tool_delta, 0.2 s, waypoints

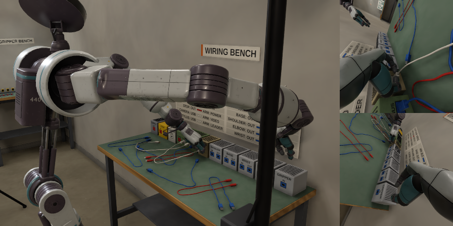R 486 533 1235, 36 92 14, -36 0 93, 14, tips 21 34 153, 23 83 155, 8 54 93. L 168 699 1686, 47 83 31, -60 4 80, 1, tips 26 -42 133, 31 -73 135, 9 -56 78. Base. Camera 739, 0 27 96, 100 2 0

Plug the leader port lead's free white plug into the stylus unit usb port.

R499500502500499500501t500500500i500500500m500500500 L494498504503500505499t503478489i501521487m500500500 B500499499
